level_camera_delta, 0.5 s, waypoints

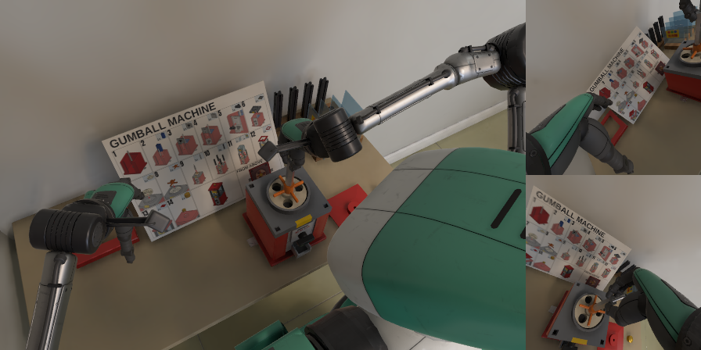R 64 615 445, -2 100 -2, -30 1 95, 8, tips 16 36 123, 24 57 125, 7 60 125, -10 41 57, -22 42 51. L -228 609 299, -1 100 0, 9 0 -100, 96, tips 15 16 121, 21 -108 123, 4 -110 123, -13 -111 119, -28 -108 100. Base. Camera 925, 1 83 56, 100 -1 0

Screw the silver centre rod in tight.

R504498502500616499493t498513496i499494498m499492497r500501499l500500500 L502499500t500500500i500496497m500500500r500500500l500500500 B500500500
